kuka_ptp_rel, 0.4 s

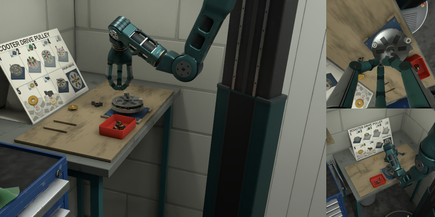R joints 63 13 106 -36 -97 -126, 194 -376 120, 0 -1 -100, 63 78 -1, 8, tips 0 -12 152, 11 7 152, -10 6 152. Torso joints 845. Base. Camera 1057 730 594, -66 -66 -37, -72 69 6

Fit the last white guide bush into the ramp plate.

PTP_REL {A1 -6.64, A2 -1.70, A3 0.88, A4 -2.25, A5 -2.94, A6 5.21}
GRIP(0.0)
SET_middle({middle_x -1.2, middle_y 0.3, middle_z 0.7})
